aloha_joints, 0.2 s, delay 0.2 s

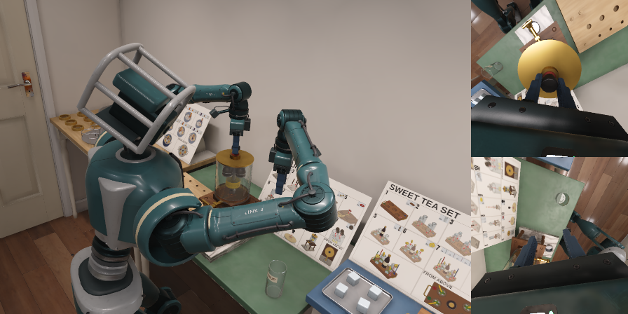R joints 113 36 -86 100 112 -104 114, 421 -138 369, 1 0 -100, -74 -67 -1, 52. L joints 113 35 -84 99 -69 105 -147, 423 131 371, 1 0 -100, 57 82 0, 30. Torso joints 355. Base. Camera -192 -809 907, 49 74 -45, 85 -52 7
[1.966, 0.607, -1.474, 1.720, -1.197, 1.830, -2.565, 0.27, 1.979, 0.637, -1.494, 1.743, 1.953, -1.814, 1.998, 0.48, 0.355, 0.000, 0.000, 0.000]

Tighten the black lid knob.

[1.967, 0.608, -1.474, 1.719, -1.197, 1.831, -2.566, 0.40, 1.979, 0.637, -1.494, 1.744, 1.953, -1.814, 1.998, 0.48, 0.355, 0.000, 0.000, 0.000]
